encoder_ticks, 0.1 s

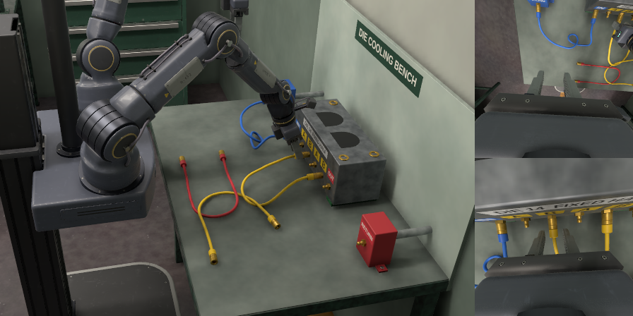R joints -32 72 -17 73 -24 27 46, 614 23 69, 37 0 -93, -1 -100 0, 36. L joints 7 20 8 82 -23 78 5, 484 299 347, 0 0 -100, 0 -100 0, 40. Torso joints 528. Base. Camera 42 -1366 1034, 22 80 -56, 97 -25 3
1681,2864,1849,2877,1772,2356,2571,36,2130,2277,2135,2984,1785,2941,2100,40,528,0,0,2048

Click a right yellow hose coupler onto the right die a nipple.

1648,2818,1821,2936,1784,2359,2615,36,2130,2277,2135,2984,1785,2941,2100,40,528,0,0,2048
